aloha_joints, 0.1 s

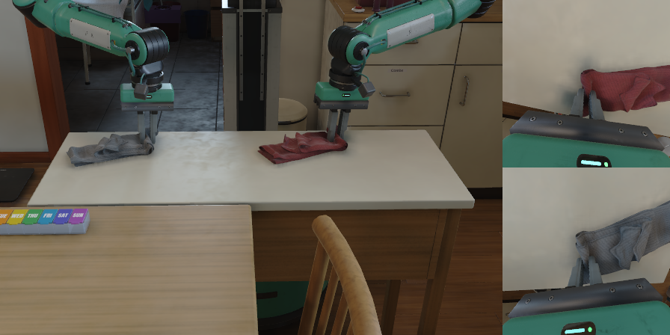R joints 31 45 -59 106 46 -88 42, 476 -256 818, 1 -7 -100, 17 -98 7, 11. L joints 47 42 -80 105 55 -76 73, 476 168 818, 2 -7 -100, 15 -99 7, 11. Torso joints 753. Base. Camera 1650 -74 1377, -88 4 -48, 4 100 1
[0.820, 0.727, -1.402, 1.840, 0.957, -1.322, 1.272, 0.10, 0.541, 0.783, -1.026, 1.853, 0.805, -1.544, 0.729, 0.10, 0.753, 0.000, 0.000, 0.000]

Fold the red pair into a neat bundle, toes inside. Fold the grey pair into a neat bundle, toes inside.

[0.818, 0.716, -1.407, 1.827, 0.953, -1.323, 1.272, 0.06, 0.539, 0.786, -1.026, 1.843, 0.807, -1.536, 0.721, 0.06, 0.752, 0.000, 0.000, 0.000]
